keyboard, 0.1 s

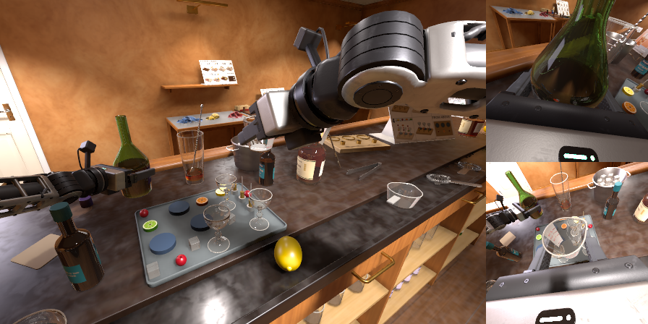R 30 110 360, -42 53 73, 87 0 50, 53. L -323 291 595, 35 22 91, 93 0 -36, 94. Base. Head 0 24. Camera 389, 0 41 91, 100 0 0

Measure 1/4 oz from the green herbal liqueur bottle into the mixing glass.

R> x5 L> r25 x13
